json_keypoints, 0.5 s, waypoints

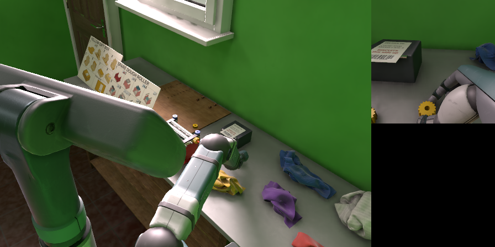R 475 -643 875, 62 -11 -78, -17 -99 0, 13, tips 16 27 125, 15 66 125, 6 44 74. Base. Camera -289 180 1890, 66 -46 -59, -56 -83 2
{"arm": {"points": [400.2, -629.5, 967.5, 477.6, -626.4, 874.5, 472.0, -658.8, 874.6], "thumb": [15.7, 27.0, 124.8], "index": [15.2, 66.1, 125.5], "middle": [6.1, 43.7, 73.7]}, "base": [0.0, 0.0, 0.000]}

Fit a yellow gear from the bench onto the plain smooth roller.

{"arm": {"points": [396.9, -628.0, 1012.0, 476.4, -633.1, 921.7, 472.4, -652.6, 921.5], "thumb": [15.3, 31.1, 123.4], "index": [15.7, 61.5, 124.8], "middle": [6.1, 43.8, 68.7]}, "base": [-0.2, 0.0, 0.000]}
